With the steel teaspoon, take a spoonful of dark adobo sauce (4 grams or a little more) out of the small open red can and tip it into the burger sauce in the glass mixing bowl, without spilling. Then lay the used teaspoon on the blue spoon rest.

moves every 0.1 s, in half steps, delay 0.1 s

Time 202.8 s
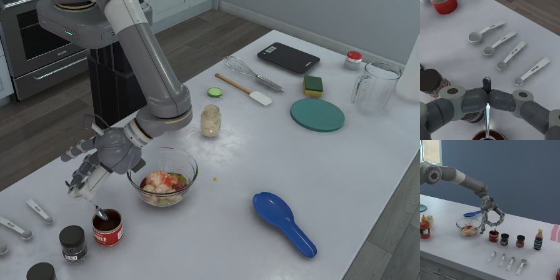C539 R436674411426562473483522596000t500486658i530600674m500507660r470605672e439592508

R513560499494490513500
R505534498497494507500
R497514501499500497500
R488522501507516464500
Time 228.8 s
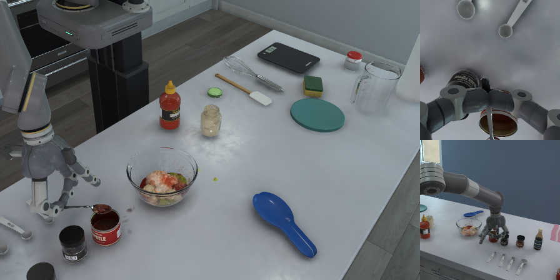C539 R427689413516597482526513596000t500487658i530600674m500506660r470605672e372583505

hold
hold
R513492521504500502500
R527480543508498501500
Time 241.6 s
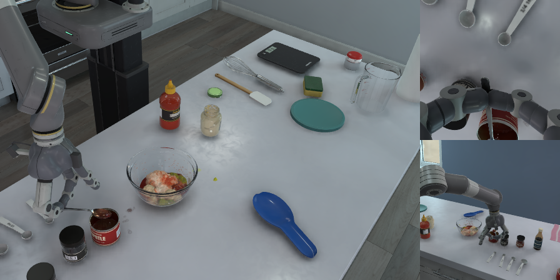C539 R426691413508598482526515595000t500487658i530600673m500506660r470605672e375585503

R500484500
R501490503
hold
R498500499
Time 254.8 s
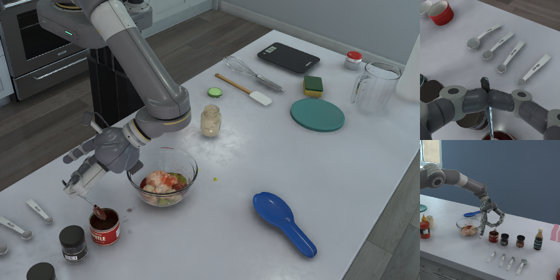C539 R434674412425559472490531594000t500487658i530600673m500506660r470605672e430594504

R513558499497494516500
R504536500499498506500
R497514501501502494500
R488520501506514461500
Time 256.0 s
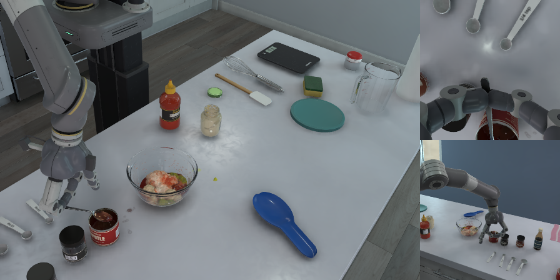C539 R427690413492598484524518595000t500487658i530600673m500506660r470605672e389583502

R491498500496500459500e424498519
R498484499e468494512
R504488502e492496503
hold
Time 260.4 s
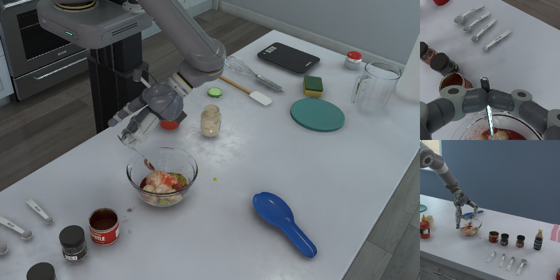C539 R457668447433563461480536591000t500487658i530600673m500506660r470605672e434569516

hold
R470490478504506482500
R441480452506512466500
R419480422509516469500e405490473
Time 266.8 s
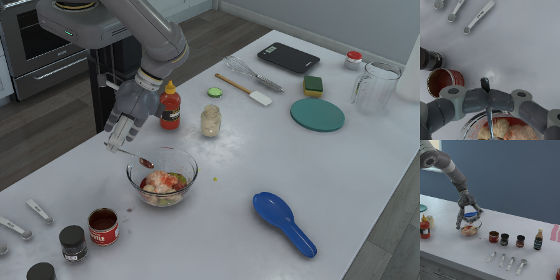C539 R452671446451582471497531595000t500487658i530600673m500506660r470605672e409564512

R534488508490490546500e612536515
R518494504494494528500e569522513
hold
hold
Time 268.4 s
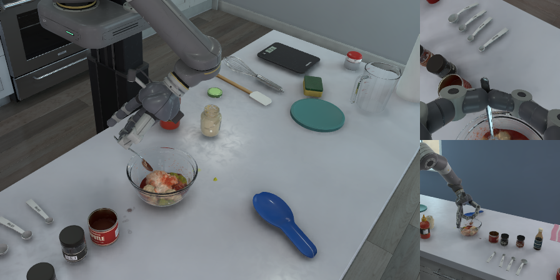C539 R454667445436569466488534593000t500487657i530600673m500506660r470605672e428570513

R414490403509516480500e434522471
R432504397507514499500e487550470
R447510402502510514500e535572472
R464518418499504526500e563588477
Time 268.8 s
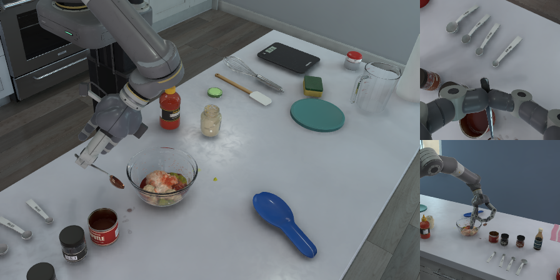C539 R437666424439576478502529596000t500487657i530600673m500506660r470605672e415574507

R478524436497498531500
R493520462496496524500
R500508485
hold
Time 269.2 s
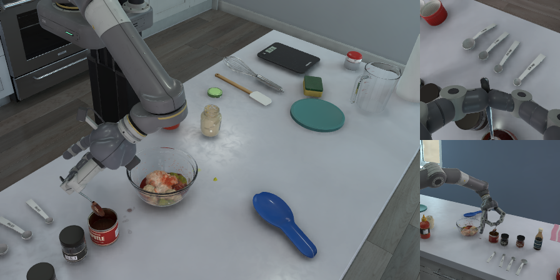C539 R433670412427564478497529596000t500487657i530600673m500506660r470605672e428592503

R499496502
R502500501499498502500
R507520499497494507500
R513548499494486515500
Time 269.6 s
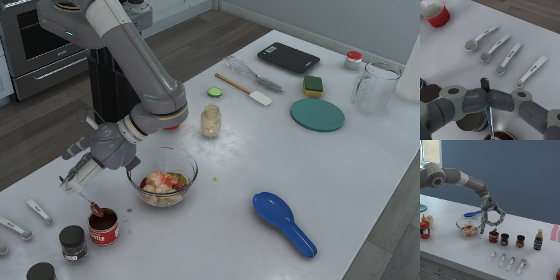C539 R433670412426563476495530595000t500487657i530600673m500506660r470605672e428593503

R516562498495486517500
R513562499497492516500
R507542499
R502518501498500499500
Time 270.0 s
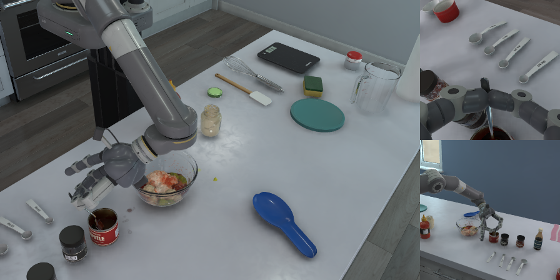C539 R436683412421553469484532594000t500487657i530600673m500506660r470605672e434602504

R491516500504512471500
R481534503514526438500
R471526500515524428500
R467500501508512433500e360424484
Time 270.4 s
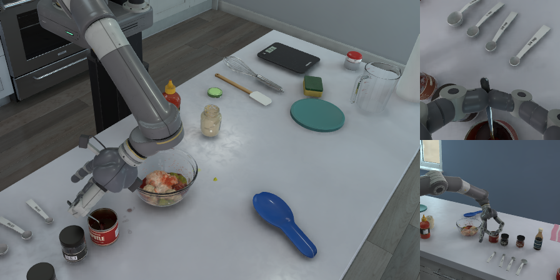C539 R434689412437575481504528596000t500487657i530600673m500506660r470605672e427602501

R467484505503506438500e355422497
R466484507503504440500
R468492503502504437500
R475508502501502433500e357480522
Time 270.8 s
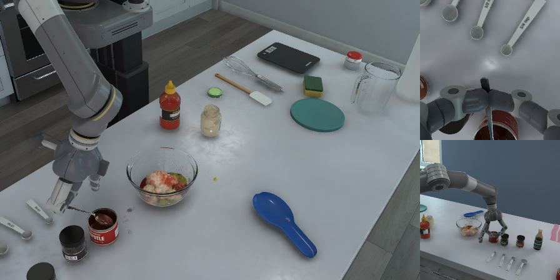C539 R427688413474596485520520596000t500487657i530600673m500506660r470605672e397588499

R481522503500500432500e367502524
R488516501497500444500e385520521
R492494499499500469500e434512516
R498482499
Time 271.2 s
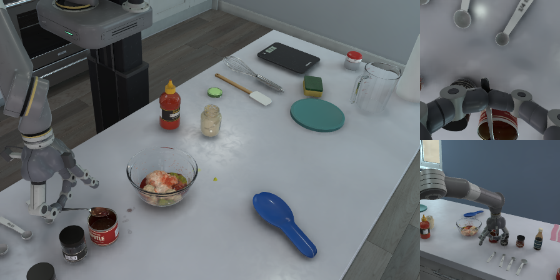C539 R424692413515598484528511595000t500487657i530600673m500506660r470605672e370588504

R504488502500498496500
hold
hold
hold
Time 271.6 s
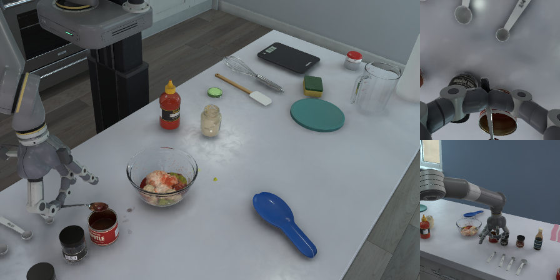C539 R425689413518597485527510596000t500487657i530600673m500506660r470605672e367588505

hold
hold
R500500500500502500500
R500510500
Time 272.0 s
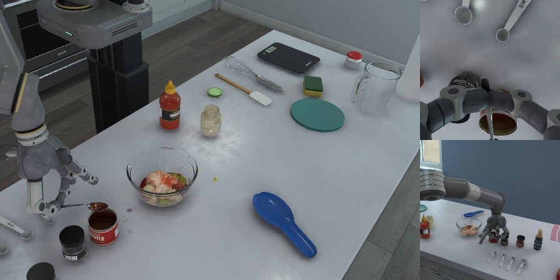C539 R425689413518597485528510596000t500487657i530600673m500506660r470605672e367588505

R500528500
R500524500
R499490502
R499468502
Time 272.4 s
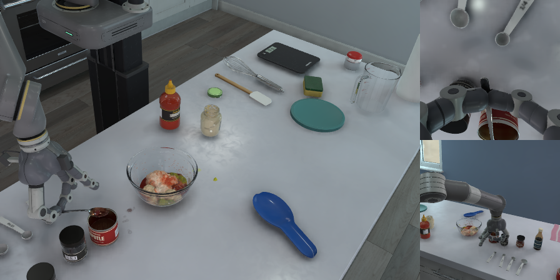C539 R425693413518597485528510595000t500487657i530600673m500506660r470605672e367590504

R499478502
hold
hold
hold
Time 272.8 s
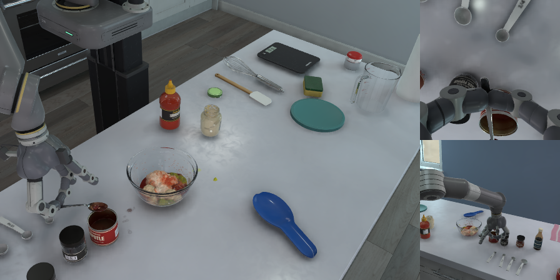C539 R425690413518597484528510595000t500487657i530600673m500506660r470605672e367587505

hold
hold
hold
hold
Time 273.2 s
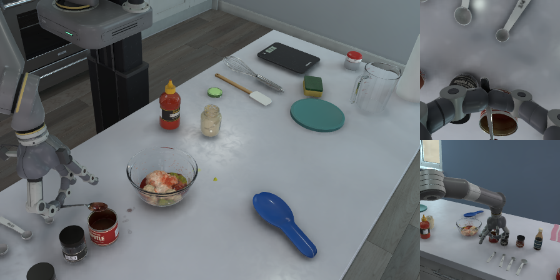C539 R425690413518597484528510595000t500487657i530600673m500506660r470605672e367588505

hold
R500498500
hold
hold
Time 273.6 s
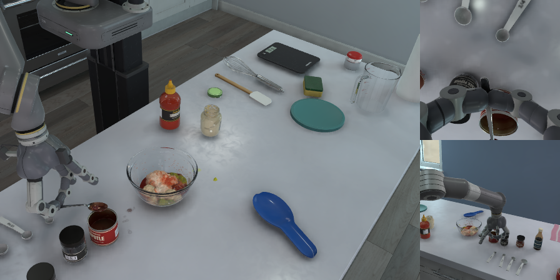C539 R425689413518597484528510595000t500487657i530600673m500506660r470605672e367588505

R500498500
hold
R501498503
R512492518504498502500
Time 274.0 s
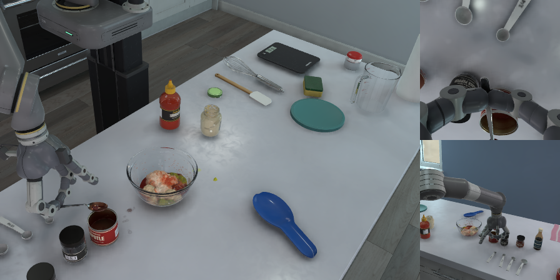C539 R425689413518597484528510595000t500487657i530600673m500506660r470605672e367587505

R527484538508498501500
R543470561509496504500
R555460579508494508500
R562464587501492512500e523438521
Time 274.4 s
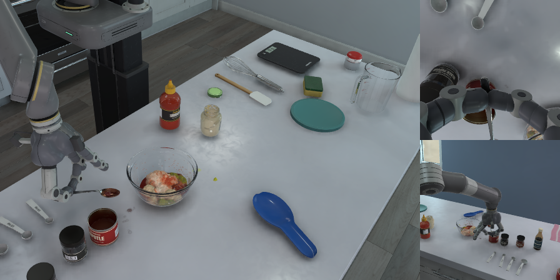C539 R432684423516598490526506596000t500487657i530600673m500506660r470605672e369582506

R565476590497492516500e537438521
R558478581492492532500e577430519
R551470567488492547500e616430519
R545466546485490559500e631460510
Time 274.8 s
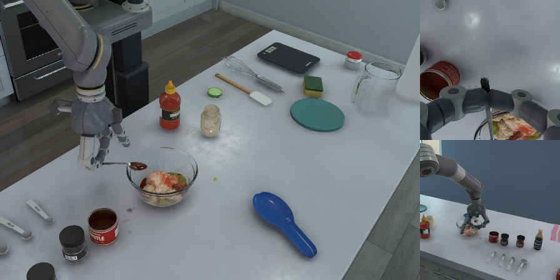C539 R444678441498599486518514597000t500487657i530600673m500506660r470605672e379567511

R535466524483490567500e632498498
R533470510484490571500e635526488
R538474508484490571500e641544488
R542480510486490562500e635544501
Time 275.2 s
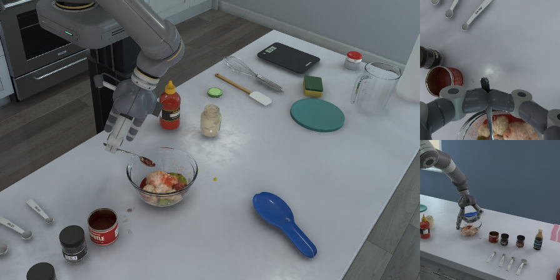C539 R451671446454584472498530595000t500487657i530600673m500506660r470605672e406564511

R537488510489492550500e626536517
R522494505492494532500e586520518
hold
R498500499498500504500
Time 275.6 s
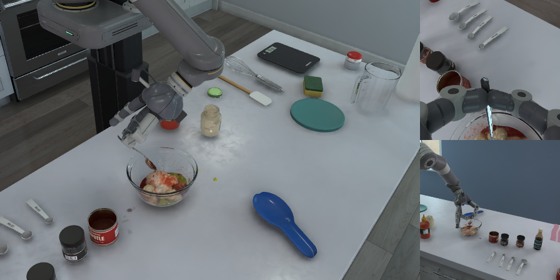C539 R458668448433565464483534592000t500487657i530600673m500506660r470605672e430570513

hold
R502500501
hold
hold
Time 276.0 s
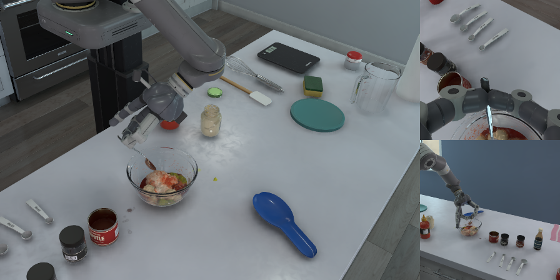C539 R458668448433564463483534592000t500487657i530600673m500506660r470605672e431571514

hold
hold
hold
hold
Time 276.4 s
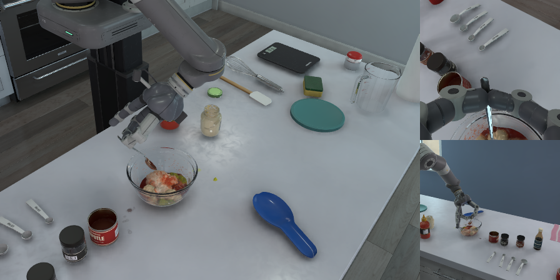C539 R457668448433564464483534592000t500487657i530600673m500506660r470605672e431571514

hold
hold
hold
hold
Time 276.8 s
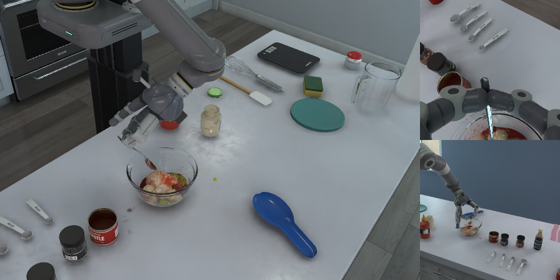C539 R457668448433564464483534592000t500487657i530600673m500506660r470605672e431571514

hold
hold
hold
hold
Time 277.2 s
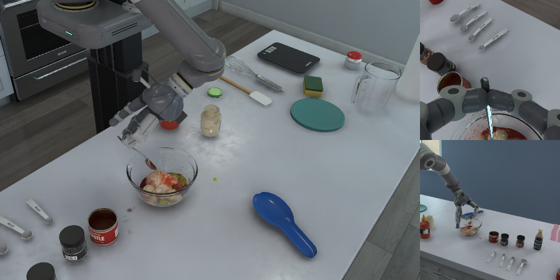C539 R457668448433564464483534592000t500487657i530600673m500506660r470605672e431571514

R511498500502508486500
R522496499502518470500
R531496499505524454500
R546498501507528440500
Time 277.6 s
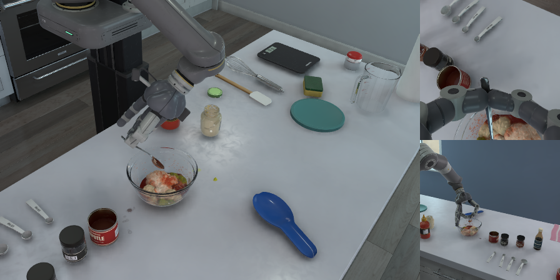C539 R461668448440574470496535594000t500487657i530600673m500506660r470605672e428571513

R568500500508534438500
R590508500508540442500e465540469
R615518503509546451500
R625524505509548460500
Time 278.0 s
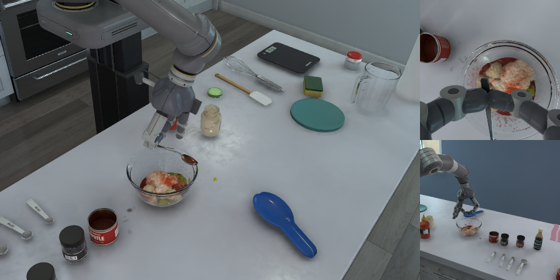C539 R479670448471595487536523590000t500487658i530600673m500506660r470605672e418574507

R630526508507546464500
R629526509505546465500
R628528509500544465500e540560494
R626536508496540465500
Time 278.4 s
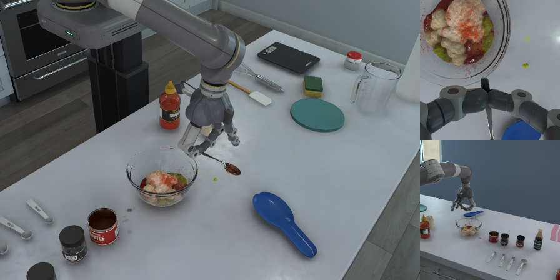C539 R508676450494600498569505572000t500487658i530600673m500506660r470605672e429588505

R613560507492532473500
R599580504489522480500
R580580503488514484500
R557566499488508488500
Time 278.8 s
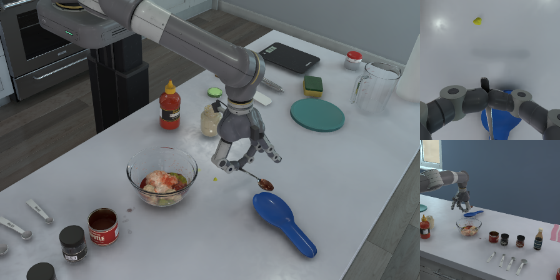C539 R531690451510599493583496555000t500487658i530600673m500506660r470605672e440602506

R529536500
R509512500
hold
hold
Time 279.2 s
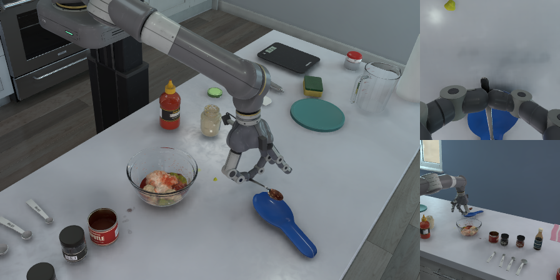C539 R537696451513598488585495553000t500487658i530600673m500506660r470605672e444608507

R509514504503508497500
R518530508507514494500
R517536510507514494500
R511530505505510494500
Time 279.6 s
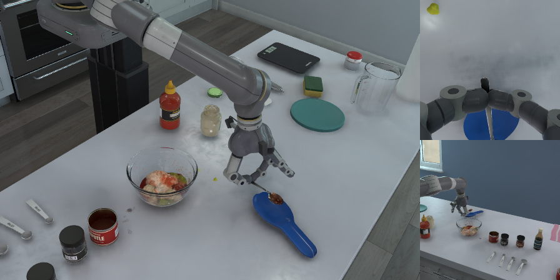C539 R540701452515598491588491547000t500487658i530600673m500506660r470605672e446611508

R507524503504506495500e506528501
R504518502e506522501
R502514501e500512500
R500508500
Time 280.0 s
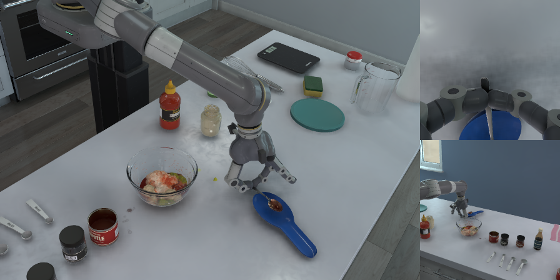C539 R541706452517598493589488543000t500487658i530600673m500506660r470605672e447616509

hold
hold
hold
R500500500500502500500r500509494
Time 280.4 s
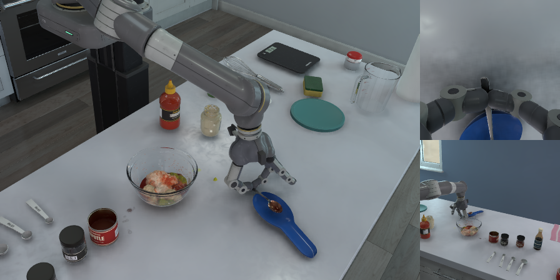C539 R541707452517598493589488543000t500487658i530600673m500506660r470605672e447617509

Rt500499499i500506497m500501498
Rt500492502i500517490m500511500r500515489
Rt500487501i500519487m500517500r500509493
Rt500487502i500515489m500516501
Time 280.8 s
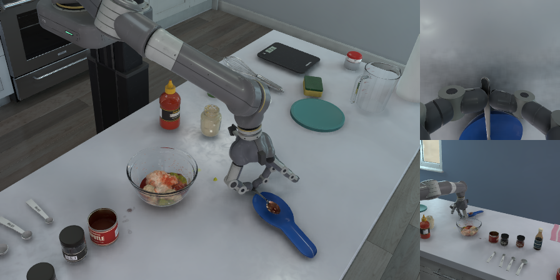C539 R541707452517598492590488542005t500483658i530612667m500512659r470616665e448617509

Rt500492500i500510492r500506495
Ri500506495r500507494
Rt500499499
hold
